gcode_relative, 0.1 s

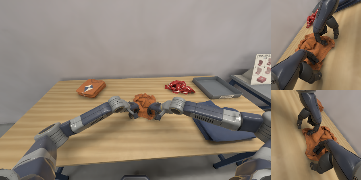R 485 -124 837, 0 1 -100, 78 62 1, 36, tips 15 22 124, 24 72 125, 7 72 125, -10 40 66, -22 39 60. L 494 10 837, 0 -1 -100, -78 62 -1, 35, tips 15 -22 125, 23 -72 126, 6 -72 125, -10 -40 66, -21 -39 60. Base. Head 0 40. Camera 117 -1 1387, 76 0 -65, 0 -100 0

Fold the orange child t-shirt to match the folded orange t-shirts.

T1 G91 G1 X0.0 Y0.0 Z0.0 A0.0 B0.0 C0.0 S26.1
T2 G91 G1 X0.0 Y0.0 Z0.0 A0.0 B0.0 C0.0 S24.5
T2 M100 (middle) 0.1 1.1 -1.0
